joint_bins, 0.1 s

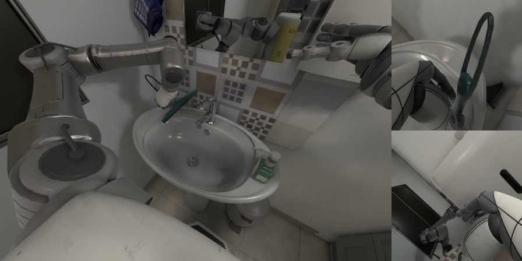R joints 66 42 -14 140 -142 86 -48, 505 -1 1315, 38 92 -9, 92 -37 9, 104, tips 9 -10 133, 25 112 135, 7 113 135, -11 113 131. L joints 61 84 -51 121 -107 105 34, 518 410 1027, 72 18 -67, 66 -45 60, 10, tips 17 -31 122, 19 -67 123, 7 -48 68, -11 -46 60. Torso joints 692. Camera 123 42 1389, 58 34 -74, 51 -86 0

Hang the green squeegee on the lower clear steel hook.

128 128 128 128 128 128 128 255 128 128 128 128 128 128 128 128 128 128 128 128 130 131 127 126 123 128 110 0 128 128 128 128 128 128 128 128 128 128 128 128 128
